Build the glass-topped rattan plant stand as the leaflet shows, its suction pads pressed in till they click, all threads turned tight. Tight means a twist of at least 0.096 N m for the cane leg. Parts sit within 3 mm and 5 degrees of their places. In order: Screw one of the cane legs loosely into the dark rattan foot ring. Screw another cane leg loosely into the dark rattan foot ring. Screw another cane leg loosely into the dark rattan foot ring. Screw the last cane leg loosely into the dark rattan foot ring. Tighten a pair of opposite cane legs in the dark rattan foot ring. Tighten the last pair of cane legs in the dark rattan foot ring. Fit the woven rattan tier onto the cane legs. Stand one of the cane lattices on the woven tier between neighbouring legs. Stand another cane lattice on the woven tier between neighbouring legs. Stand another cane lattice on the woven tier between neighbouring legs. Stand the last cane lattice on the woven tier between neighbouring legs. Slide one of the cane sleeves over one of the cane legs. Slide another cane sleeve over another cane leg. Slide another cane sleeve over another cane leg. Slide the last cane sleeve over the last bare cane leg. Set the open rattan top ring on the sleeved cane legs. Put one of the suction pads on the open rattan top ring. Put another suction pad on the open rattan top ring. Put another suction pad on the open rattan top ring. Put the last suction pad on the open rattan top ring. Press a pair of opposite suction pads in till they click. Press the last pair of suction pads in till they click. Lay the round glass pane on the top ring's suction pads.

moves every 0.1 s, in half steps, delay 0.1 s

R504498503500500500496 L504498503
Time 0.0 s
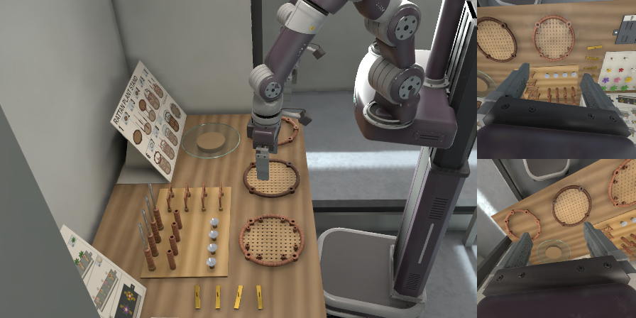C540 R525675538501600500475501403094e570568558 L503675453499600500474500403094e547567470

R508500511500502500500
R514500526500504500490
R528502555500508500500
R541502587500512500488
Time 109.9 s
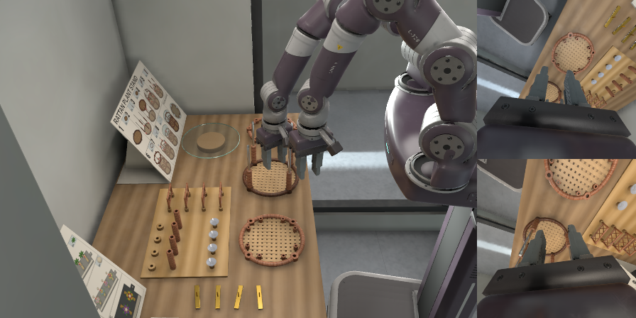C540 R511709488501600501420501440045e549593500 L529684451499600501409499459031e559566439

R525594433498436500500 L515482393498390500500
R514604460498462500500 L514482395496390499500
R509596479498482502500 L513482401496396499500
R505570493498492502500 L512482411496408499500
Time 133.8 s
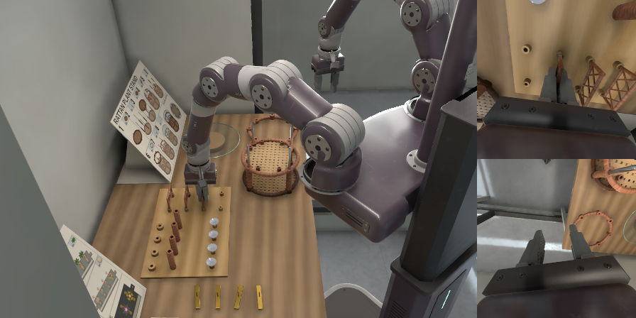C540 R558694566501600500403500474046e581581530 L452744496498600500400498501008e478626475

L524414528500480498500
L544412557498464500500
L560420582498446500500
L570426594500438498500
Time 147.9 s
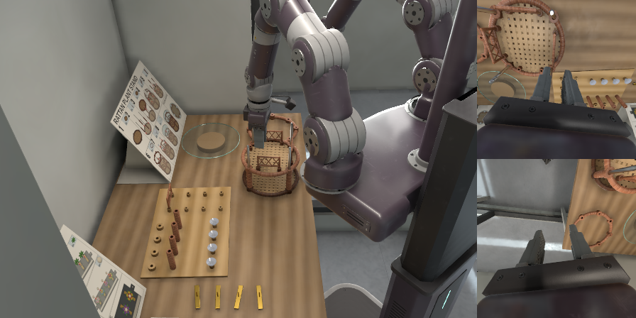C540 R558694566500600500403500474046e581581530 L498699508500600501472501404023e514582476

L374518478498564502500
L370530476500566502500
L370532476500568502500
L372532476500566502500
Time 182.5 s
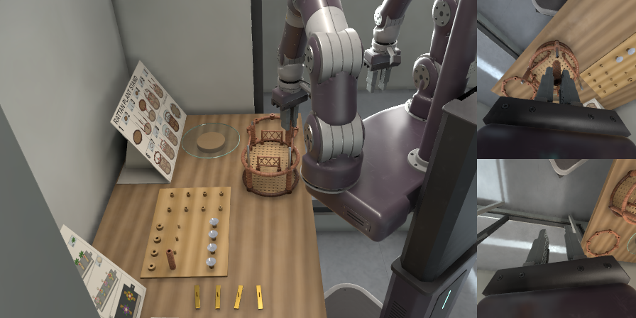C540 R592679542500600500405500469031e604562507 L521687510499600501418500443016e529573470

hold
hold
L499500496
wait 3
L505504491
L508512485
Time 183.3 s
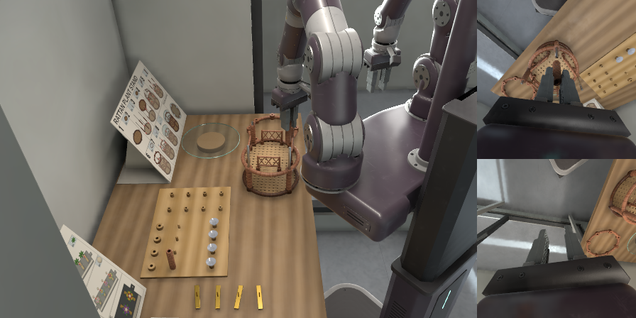C540 R592679542500600500405500469031e604562507 L521687510499600501418500443016e529573470

L508520487
L505522491
L503522496502500500500
L501518496
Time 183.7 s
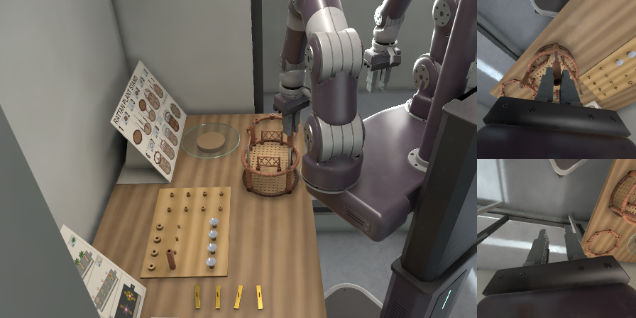C540 R592679542500600500405500469031e604562507 L523691508499600501418500443016e529575472

L498510498
hold
L500498498
hold
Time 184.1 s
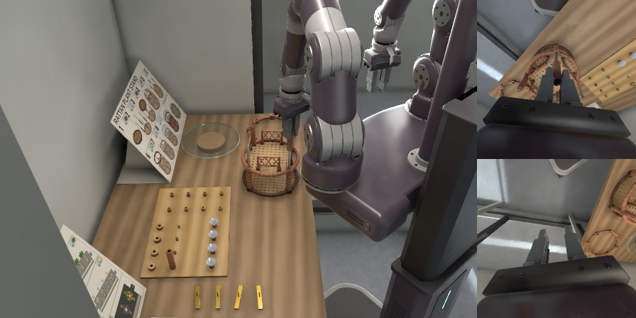C540 R592679542500600500405500469031e604562507 L523693508499600501418500443016e529576472

L501502496
L500512498
L500528498
L500550498
L500564498
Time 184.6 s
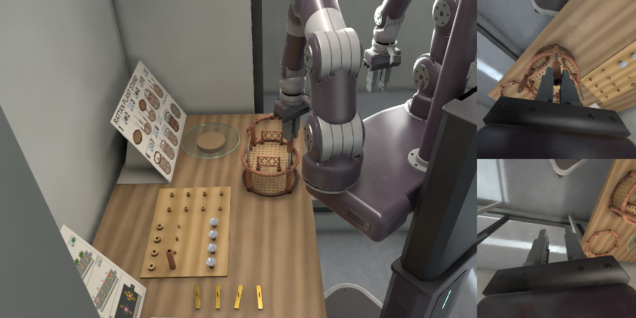C540 R592679542500600500405500469031e604562507 L523696508499600501418500443016e528578474

L500564498
L500554498
L501540496
L501526496
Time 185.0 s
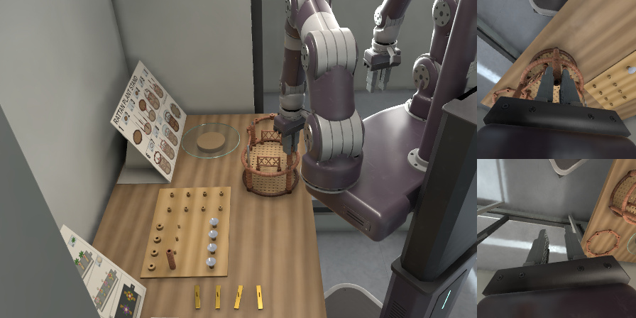C540 R592679542500600500405500469031e604562507 L523709508499600501418500443016e527587482

hold
L500502498500500500516
hold
hold
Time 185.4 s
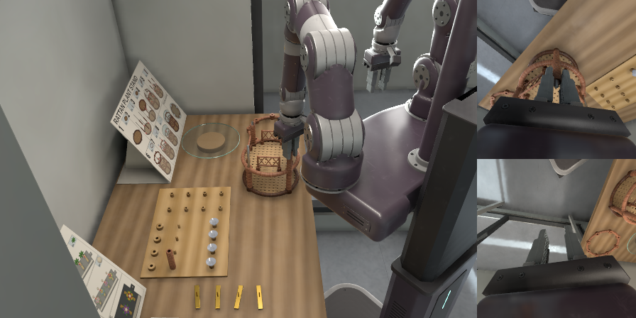C540 R592679542500600500405500469031e604562507 L523713508499600501418500443021e527590483

hold
L498496498
L498484498
L500466498
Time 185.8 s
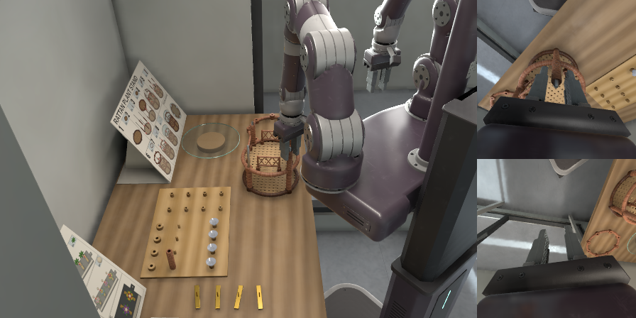C540 R592679542500600499405500469031e604562507 L523712508499600501418500443032e527590483

L499436496
L491418491500498500500
L471424479500494500500
L447448465500490500500
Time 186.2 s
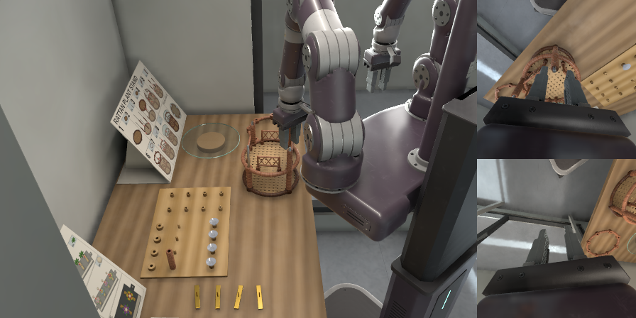C540 R593679542500600499405500469031e604562507 L520698506499600502419500442032e527578474

L419484451498484500500
L400516438498480500500
L391536430498478500500
L390540428500478502500
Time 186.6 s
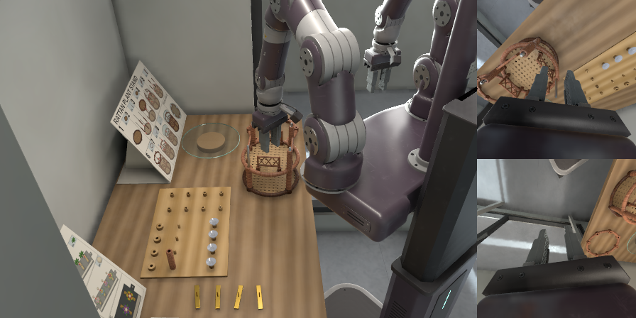C540 R592679542500600499405500469031e604562507 L501699495500600501427501432032e514578469

L392542424500478502500
L395542419498478502500
L396542417498476502500
L400540414497476504500
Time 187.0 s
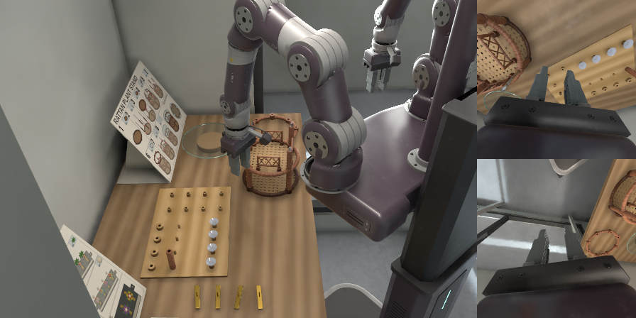C540 R592679542500600500405500469031e604562507 L481706482501600501437501422032e501583465

L405540410499478504500
L406542404499478504500
L410542401498478502500
L413542399498478502500
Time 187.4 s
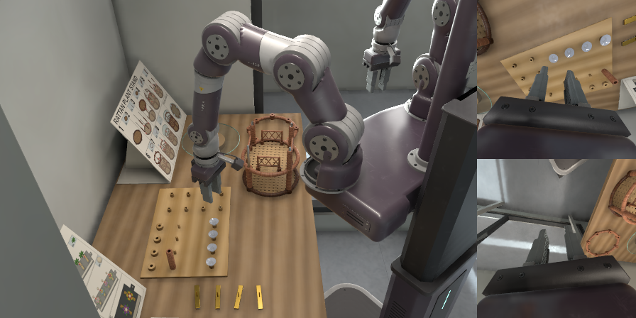C540 R592679542500600500405500469031e604562507 L459716462500600501452501412032e481594451

L415540398498476502500
L419540396498476502500
L426538403497480504500
L437534413497482504500
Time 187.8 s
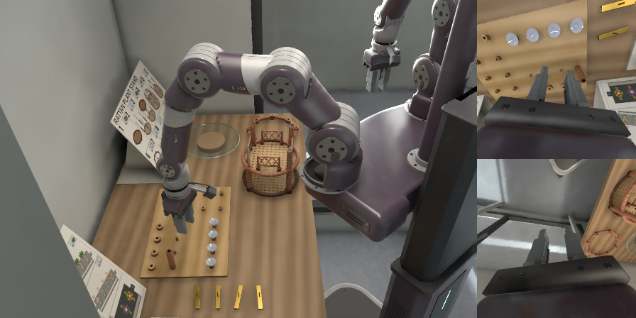C540 R592679542500600500405500469031e604562507 L442725442500600501466501406032e470604437

L452524434498486502500
L470514457498490502500
L487506480
L497500493
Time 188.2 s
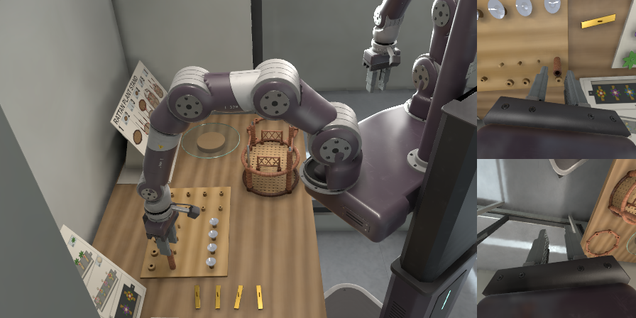C540 R592679542500600500405500469031e604562507 L434728433500600500473500404032e466609431

L500498498500500502500
hold
hold
hold
hold
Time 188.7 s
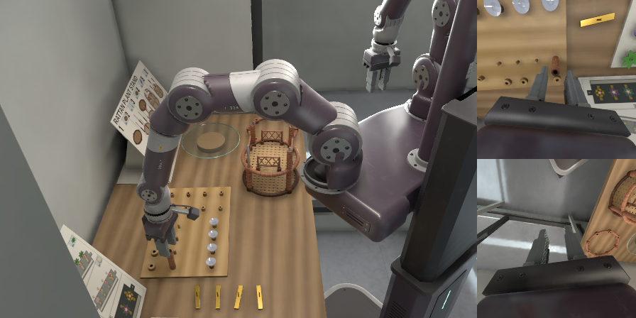C540 R592679542500600500405500469031e604562507 L434729432499600500474500404032e466609430

L504496501
L504496503
hold
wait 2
L502514500
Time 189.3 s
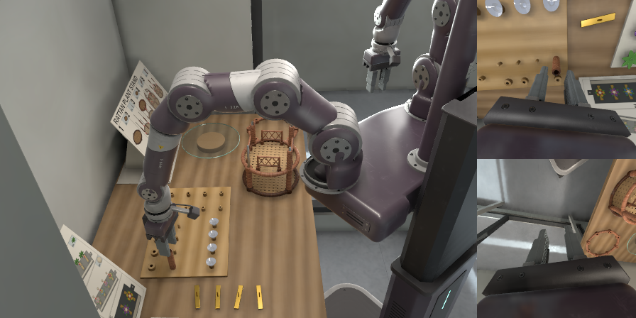C540 R592679542500600500405500469031e604562507 L434728433499600500474499404032e466609431

L500530500
L500536500
L502532498
L504518499
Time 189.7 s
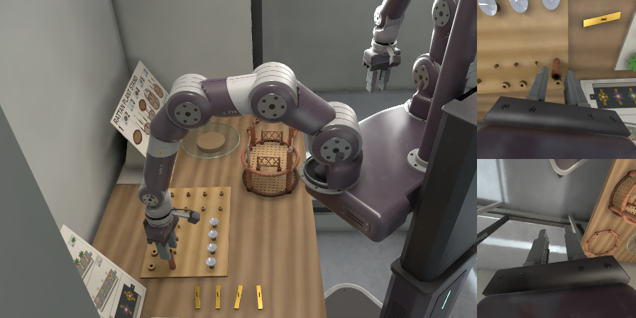C540 R592679542500600500405500469031e604562507 L434734433500600500474500404032e465614431

L502504498500500502468
hold
hold
hold
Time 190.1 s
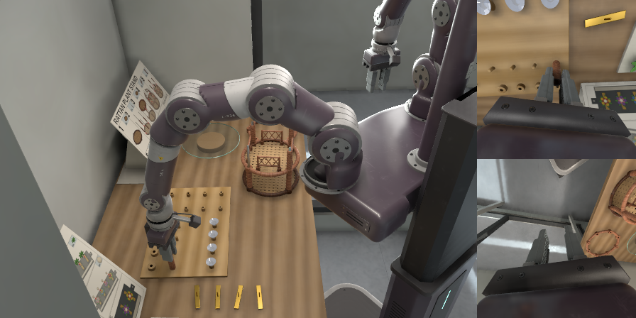C540 R592679542500600500405500469031e604562507 L434736432499600500474499404016e464616431

L502496500
L502482500
L502464502
L509438509500502500500
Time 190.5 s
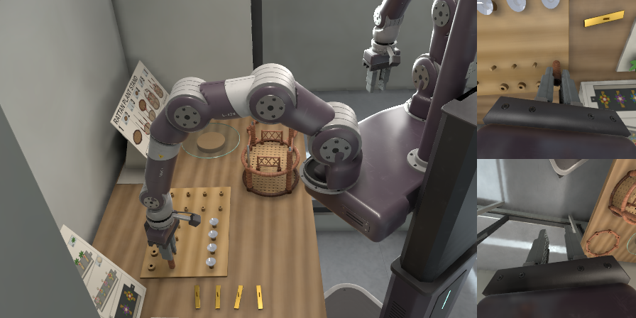C540 R592679542500600500405500469031e604562507 L434734433499600499474499404016e465615431

L517418521500506498500
L532412543500512498500
L546418568500516498500
L559432588500520498500
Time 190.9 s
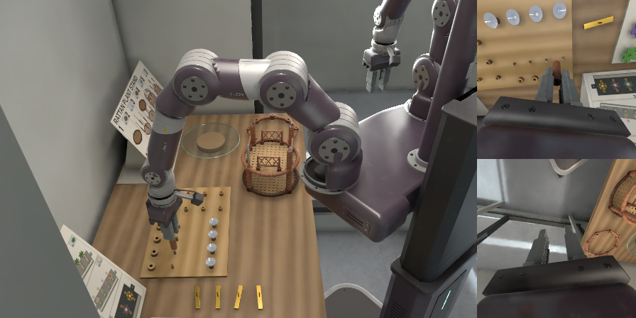C540 R592679542500600500405500469031e604562507 L440716441498600499466499406016e473597436

L567444600500524498500
L571450604500526498500
L571452604502526498500
L571452604502526498500
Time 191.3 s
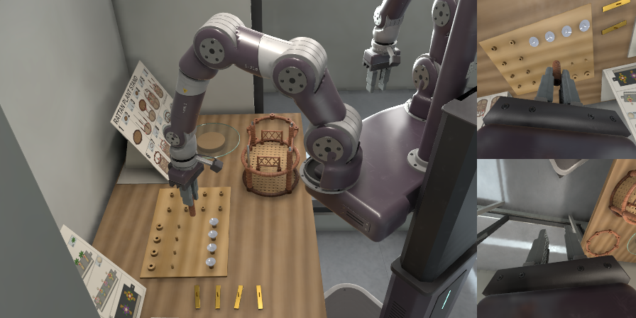C540 R592679542500600500405500469031e604562507 L454705462498600499451498413016e484587449

L571452604502526498500
L572450606502526498500
L572450606502526498500
L571452604501526496500
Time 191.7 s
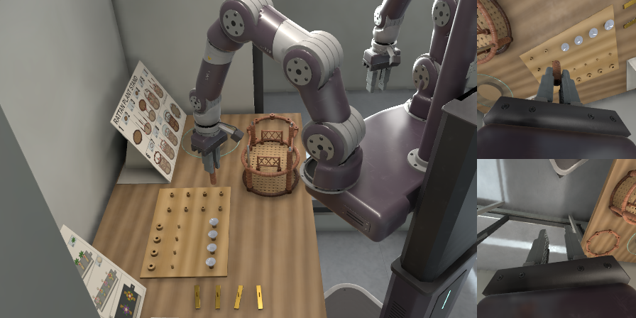C540 R592679542500600500405500469031e604562507 L468695484498600500436498424016e498579459

L571452604501526496500
L569452604502526498500
L567454600502526498500
L557464586502522498500
